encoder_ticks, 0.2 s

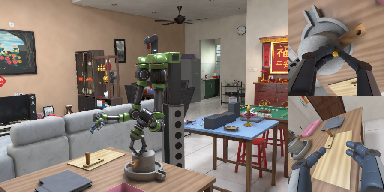R joints 0 8 88 -92 98 -144, 563 5 988, 44 81 -37, 74 -57 -36, 50, tips 0 -34 146, 12 33 147, -12 33 147. L joints 59 12 107 30 -96 135, 365 594 965, -5 -2 -100, 100 7 -5, 12, tips 0 16 145, 12 -13 146, -12 -13 146. Torso joints 673. Base. Camera 776 2094 1502, -29 -95 -12, -96 29 -3
2043,2139,3046,997,3160,412,50,0,-34,146,12,33,147,-12,33,147,2719,2187,3269,2394,961,3582,12,0,16,145,12,-13,146,-12,-13,146,673,0,0,2048

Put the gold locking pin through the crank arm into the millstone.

2044,2140,3046,997,3160,412,50,0,-34,146,12,33,147,-12,33,147,2686,2191,3292,2389,947,3610,32,0,28,145,12,-27,146,-12,-27,147,673,0,0,2048
